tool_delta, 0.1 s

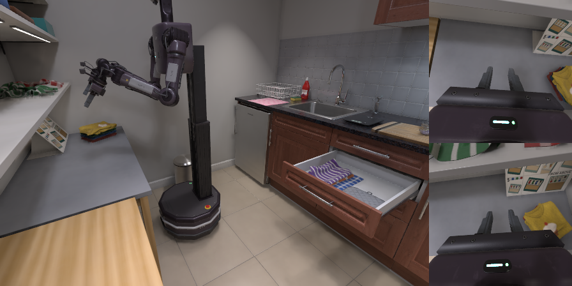R -807 196 1303, -53 78 -33, -49 3 87, 35. L -685 224 1095, -54 80 -26, -47 -4 88, 35. Base. Camera 1356, -1 39 92, 100 2 0

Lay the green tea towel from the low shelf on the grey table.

R535497481499505500500 L534507476501505498500 B500500500
